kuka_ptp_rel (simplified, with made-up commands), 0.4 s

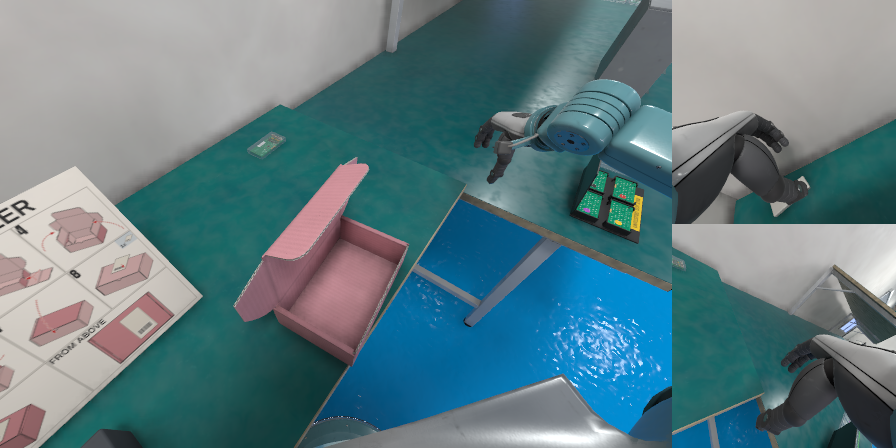R joints 32 75 -25 115 41 -65 53, 517 -429 173, 17 -5 -98, 95 -26 18, 76, tips 15 1 124, 21 92 126, 4 92 125. L joints 74 99 -67 95 75 -52 52, 451 619 232, 20 -16 -97, -71 -70 -3, 58, tips 15 -10 124, 21 -83 125, 4 -83 125. Torso joints 298. Base. Head -14 52. Camera 145 -19 547, 60 -15 -78, -25 -97 0

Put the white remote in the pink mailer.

L: PTP_REL {A1 -5.16, A2 -0.76, A3 -9.68, A4 -11.97, A5 11.80, A6 16.46, A7 -12.53}
L: GRIP(58.0)
